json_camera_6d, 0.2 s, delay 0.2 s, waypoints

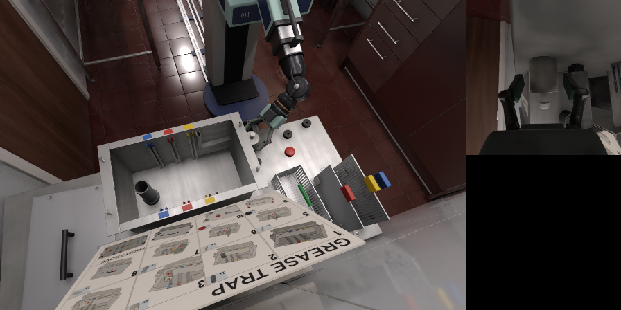R 66 -54 837, -64 69 35, 63 72 -29, 72. Camera 767, 6 -42 -91
{"arm": {"position": [0.066, -0.054, 0.837], "rotation": [0.451, -0.032, 0.892, 0.625, 0.724, -0.290], "gripper": 0.072}}

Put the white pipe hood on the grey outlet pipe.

{"arm": {"position": [0.066, -0.054, 0.837], "rotation": [0.454, -0.029, 0.890, 0.619, 0.729, -0.292], "gripper": 0.032}}
